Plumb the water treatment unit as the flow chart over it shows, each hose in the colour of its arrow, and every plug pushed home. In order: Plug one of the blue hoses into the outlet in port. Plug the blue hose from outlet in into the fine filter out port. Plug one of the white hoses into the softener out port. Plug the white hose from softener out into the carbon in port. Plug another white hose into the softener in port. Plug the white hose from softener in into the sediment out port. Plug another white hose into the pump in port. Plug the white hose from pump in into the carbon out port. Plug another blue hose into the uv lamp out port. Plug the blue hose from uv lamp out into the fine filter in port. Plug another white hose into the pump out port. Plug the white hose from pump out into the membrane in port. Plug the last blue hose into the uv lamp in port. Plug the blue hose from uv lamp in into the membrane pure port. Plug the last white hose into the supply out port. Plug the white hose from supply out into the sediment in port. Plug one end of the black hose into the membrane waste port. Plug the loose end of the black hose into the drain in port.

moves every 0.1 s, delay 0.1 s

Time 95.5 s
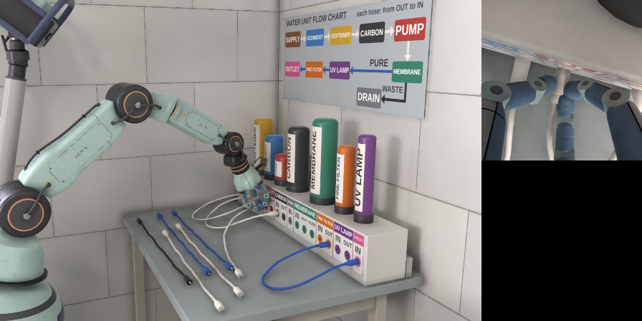C511 R515616642541587527521520404006t500486644i504508644m494508642e426527578

R510501503
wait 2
R505501501t500517491i481486484m518487486
R500501499t500501500i499500500m501500500
R500501499t500498500i501501500m498501500
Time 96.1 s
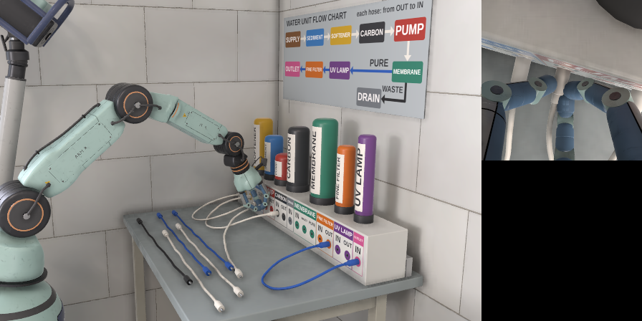C511 R515616642541587527521520404006t500486644i504508644m494508642e426527578

R500500499t500496499i503502499m497502500
R495493494t500489500i513507500m489505501
R488485488499498501500t500481501i519508501m483507503
R484479479498492505500t500485502i519507502m483506503
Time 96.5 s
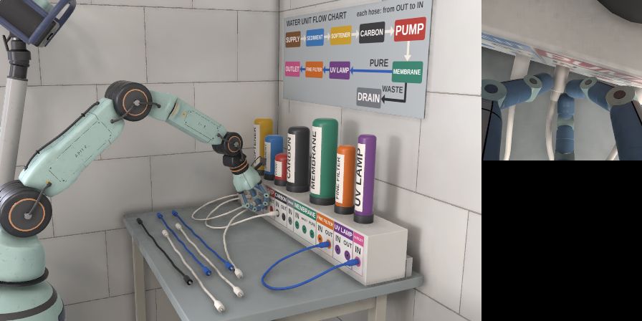C511 R514615641541587528521520404016t500480644i509510644m490511643e425525576

R483478472497486509500t500493502m488504503
R484481465495480511500t500500501i507501501m493502501
R485483459493476513500
R488486456492475513500m498500500
